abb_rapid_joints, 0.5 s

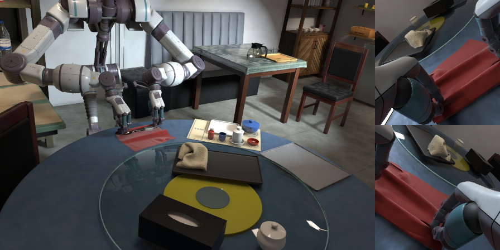R joints 67 46 -72 117 20 -70 65, 640 -101 39, 5 1 -100, 99 14 5, 0, tips 21 55 150, 30 67 153, 6 68 152. L joints 57 41 -62 120 13 -79 66, 622 86 39, 6 -1 -100, -100 3 -6, 0, tips 21 -52 152, 29 -70 155, 6 -66 152. Torso joints 484. Base. Camera 2048 -608 794, -76 48 -43, 49 86 9
T_ROB_R: MoveAbsJ [66.6,46.1,-71.8,117.5,19.9,-69.8,65.2], vmax, fine, tool0;
T_ROB_R: g_MoveTo 0.0;
T_ROB_R: Set_thumb [21.1,54.9,149.9];
T_ROB_R: Set_index [30.3,67.2,153.0];
T_ROB_R: Set_middle [5.8,68.1,152.5];
T_ROB_L: MoveAbsJ [57.1,41.3,-62.4,119.7,13.1,-78.8,65.8], vmax, fine, tool0;
T_ROB_L: g_MoveTo 0.0;
T_ROB_L: Set_thumb [21.5,-52.5,151.6];
T_ROB_L: Set_index [29.2,-69.5,154.6];
T_ROB_L: Set_middle [5.7,-65.6,152.0];
Set_torso [483.7];
Set_base [0.0,0.0,0.0];

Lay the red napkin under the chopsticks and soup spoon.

T_ROB_R: MoveAbsJ [67.5,45.8,-72.5,116.3,20.3,-69.1,65.2], vmax, fine, tool0;
T_ROB_R: Set_thumb [22.6,62.8,147.0];
T_ROB_R: Set_index [29.7,60.4,150.6];
T_ROB_R: Set_middle [6.0,67.4,152.0];
T_ROB_L: MoveAbsJ [57.9,41.1,-63.0,118.6,13.6,-78.1,65.9], vmax, fine, tool0;
T_ROB_L: Set_thumb [23.6,-64.5,147.2];
T_ROB_L: Set_index [29.3,-57.6,150.5];
T_ROB_L: Set_middle [5.8,-64.8,151.6];
Set_base [0.1,0.2,0.0];
